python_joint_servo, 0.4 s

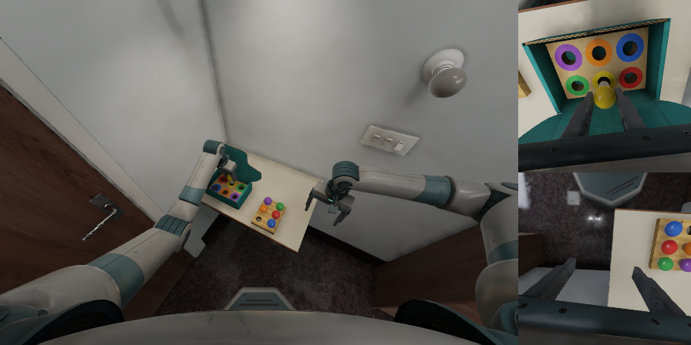R joints 59 53 -85 124 63 -84 105, 452 -255 168, 0 0 -100, 55 83 0, 110. L joints 33 7 -20 78 20 -93 -9, 706 152 98, 21 -11 -97, 48 88 0, 41. Torso joints 886. Base. Head 0 50. Camera 133 -1 826, 64 0 -77, 0 -100 0
right.servo_j([1.031, 0.923, -1.484, 2.165, 1.103, -1.468, 1.837])
right.gripper.move(0.110)
left.servo_j([0.583, 0.121, -0.352, 1.357, 0.340, -1.626, -0.163])
left.gripper.move(0.041)
torso.move(0.886)
base.move(0.000, 0.000, 0.000)
head.move(0.000, 0.874)

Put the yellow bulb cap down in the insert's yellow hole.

left.servo_j([0.571, 0.120, -0.355, 1.329, 0.336, -1.587, -0.170])
left.gripper.move(0.040)
